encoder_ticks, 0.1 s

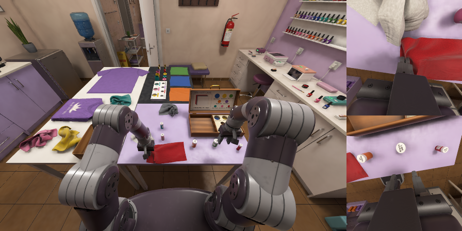R joints 23 2 33 101 0 44 -19, 372 -322 951, 0 0 -100, -6 -100 0, 42. L joints -9 20 38 101 0 22 6, 393 134 817, -1 0 -100, -6 -100 0, 2. Torso joints 654. Base. Camera 23 -6 1533, 70 -4 -71, -6 -100 0
2310,2072,2421,3200,2045,2546,1830,42,1940,2279,2478,3194,2043,2295,2121,2,654,0,0,2048

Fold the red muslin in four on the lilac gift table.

2310,2072,2421,3200,2045,2546,1830,42,1941,2285,2481,3191,2042,2289,2119,0,654,0,0,2048
